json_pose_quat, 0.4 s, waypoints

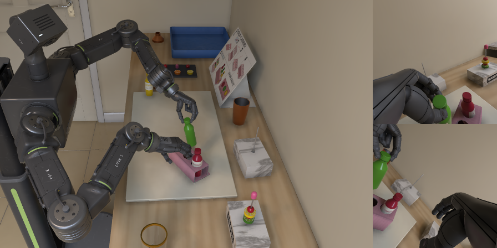R 502 -192 219, 35 4 -94, 92 18 35, 47, tips 12 9 105, 17 69 105, 4 69 105, -11 70 102, -23 72 92. L 557 14 216, 9 -51 -86, -98 9 -16, 18, tips 13 -18 104, 20 -49 105, 5 -48 105, -9 -35 47, -18 -36 43. Base. Camera 429 -1020 1009, 9 78 -61, 100 -9 3
{"right": {"position": [0.502, -0.192, 0.219], "rotation": [0.127, 0.627, 0.758, 0.128], "gripper": 0.047, "thumb": [0.012, 0.009, 0.105], "index": [0.017, 0.069, 0.105], "middle": [0.004, 0.069, 0.105], "ring": [-0.011, 0.070, 0.102], "little": [-0.023, 0.072, 0.092]}, "left": {"position": [0.557, 0.014, 0.216], "rotation": [0.137, 0.634, -0.726, 0.229], "gripper": 0.018, "thumb": [0.013, -0.018, 0.104], "index": [0.020, -0.049, 0.105], "middle": [0.005, -0.048, 0.105], "ring": [-0.009, -0.035, 0.047], "little": [-0.018, -0.036, 0.043]}, "base": [0.000, 0.000, 0.000]}

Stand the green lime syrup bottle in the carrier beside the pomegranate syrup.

{"right": {"rotation": [0.123, 0.624, 0.762, 0.126], "thumb": [0.013, 0.009, 0.105], "ring": [-0.010, 0.070, 0.102]}, "left": {"position": [0.537, -0.027, 0.212], "rotation": [0.135, 0.632, -0.726, 0.237], "gripper": 0.003, "thumb": [0.014, -0.036, 0.099], "index": [0.018, -0.041, 0.102], "middle": [0.005, -0.041, 0.101], "ring": [-0.009, -0.036, 0.047], "little": [-0.018, -0.035, 0.043]}}
